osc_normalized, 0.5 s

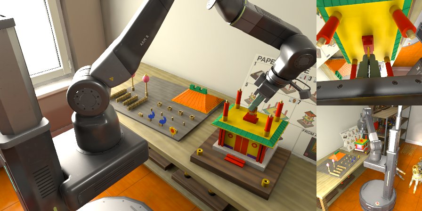R 462 -330 212, -3 41 -91, -100 -9 -1, 2. Base. Camera -261 -605 651, 61 61 -52, 70 -72 -2

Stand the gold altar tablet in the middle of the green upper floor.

[-0.004, -0.001, -0.029, 0.000, 0.000, 0.000, 1.00, 0.000, 0.000, 0.000]
